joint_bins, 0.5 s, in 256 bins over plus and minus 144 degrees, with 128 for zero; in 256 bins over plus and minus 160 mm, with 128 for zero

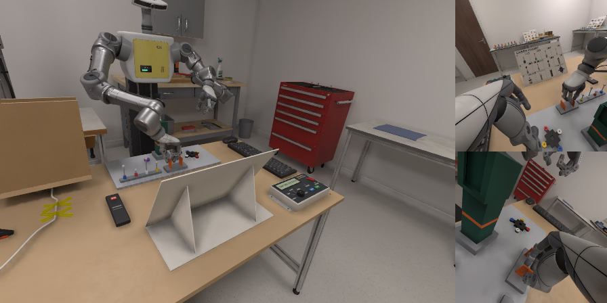R joints 57 32 -54 61 98 -67 -68, 712 -146 68, 0 0 -100, -5 100 0, 11, tips 16 37 134, 25 64 135, 7 64 135, -11 44 72. L joints 35 37 -40 127 30 -82 75, 596 80 244, 0 -41 -91, -100 0 0, 22, tips 15 -24 122, 17 -78 123, 7 -47 80, -11 -44 71. Torso joints 719. Base. Camera 1585 -525 557, -70 58 -42, 60 80 10

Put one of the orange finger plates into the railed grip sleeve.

128 128 128 128 128 128 128 0 128 132 128 128 121 128 128 121 128 128 128 128 128 128 128 128 128 128 128 54 128 128 128 128 128 128 128 128 128 128 128 128 128 128 128 128
